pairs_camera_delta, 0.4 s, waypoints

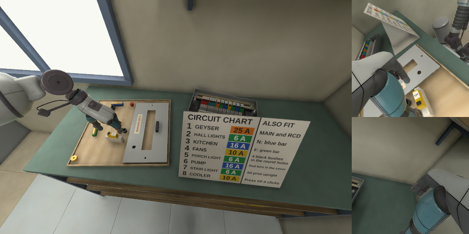R 564 -60 319, 0 62 79, 54 -66 52, 119, tips 21 -14 152, 30 130 154, 6 130 155. L -297 55 608, -7 60 80, -99 -16 4, 46, tips 21 -12 153, 21 -103 155, 9 -54 92. Base. Head 3 52. Camera 623, 0 -62 -78

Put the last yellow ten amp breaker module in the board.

R: position x=+1 y=+0 z=+1 rotation rx=-0.1 ry=+0.1 rz=-0.2 thumb thumb_x=+0 thumb_y=+0 thumb_z=+0 index index_x=+0 index_y=+0 index_z=+0 | L: position x=-4 y=+3 z=+0 rotation rx=-0.7 ry=+0.0 rz=+0.9 grip=+1 thumb thumb_x=+0 thumb_y=+0 thumb_z=+0 index index_x=+0 index_y=+0 index_z=+0 middle middle_x=+0 middle_y=+0 middle_z=+0 | base forward=+0 left=+0 turn_left=+0.0
